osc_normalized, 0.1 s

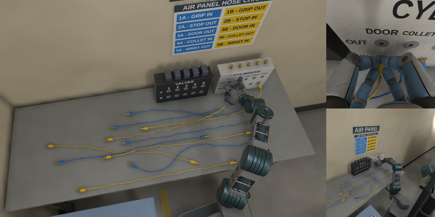R 709 -246 74, 73 -7 -68, -55 -66 -52, 14, tips 0 -15 158, 15 0 158, 0 17 158, -17 0 158. Base. Camera 176 332 1226, 43 -16 -89, -33 -94 1

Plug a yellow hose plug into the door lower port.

[0.009, -0.003, 0.001, 0.000, 0.000, 0.000, 1.00, 0.000, 0.000, 0.000, 0.000, 0.000, 0.000, 0.000, 0.000, 0.000, 0.007, 0.000, -0.006, 0.000, 0.000, 0.000]
